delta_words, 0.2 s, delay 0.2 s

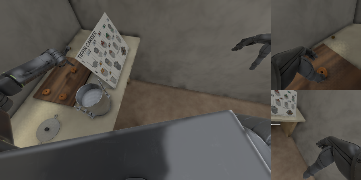R 411 281 283, 0 100 0, -17 0 98, 81, tips 13 -11 103, 18 89 104, 3 90 105, -11 90 102, -24 88 86. L -460 528 474, 13 93 33, 94 0 -35, 56, tips 13 -5 105, 20 -74 105, 5 -74 105, -8 -33 55, -18 -33 50. Base. Camera 617, 0 89 46, 100 0 0

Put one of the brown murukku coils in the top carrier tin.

R right 0 L right 1 down 29 tipaway 0t500499499i500500500m500500500r500500500l500500500 B500500500
